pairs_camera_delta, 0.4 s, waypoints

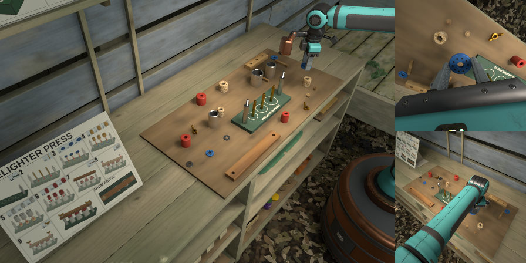R 483 -297 1425, 1 71 71, -2 71 -70, 44. Camera 960, 0 -71 -70

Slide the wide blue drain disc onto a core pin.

position x=-152 y=+49 z=-67 rotation rx=-0.6 ry=-2.7 rz=-2.0 grip=-9
